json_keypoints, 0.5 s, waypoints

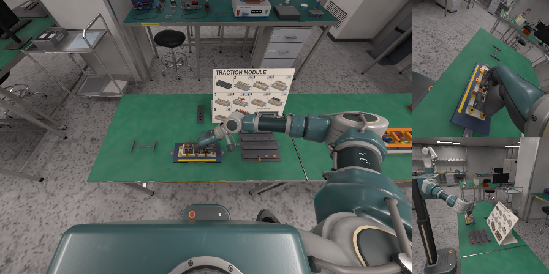R 386 0 76, -15 4 -99, 3 100 3, 9, tips 17 30 106, 18 64 108, 7 44 74, -10 41 66, -22 39 59. Base. Head 0 60. Camera 120 -3 688, 50 0 -87, 0 -100 0
{"arm": {"points": [404.0, -4.4, 194.7, 385.1, -14.3, 75.7, 386.0, 14.5, 76.7], "thumb": [17.2, 29.9, 106.4], "index": [17.6, 63.9, 108.1], "middle": [6.5, 43.7, 74.0], "ring": [-9.7, 40.6, 65.9], "little": [-21.7, 39.4, 59.4]}, "base": [0.0, 0.0, 0.000], "head": [0.002, 1.050]}

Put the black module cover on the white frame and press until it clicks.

{"arm": {"points": [405.1, -4.4, 201.3, 385.9, -17.8, 82.3, 387.1, 18.0, 83.5], "thumb": [18.2, 22.9, 114.9], "index": [17.1, 72.9, 117.6], "middle": [5.5, 44.7, 85.1], "ring": [-9.7, 40.6, 66.0], "little": [-21.4, 39.2, 59.0]}, "base": [0.2, 0.0, 0.000]}
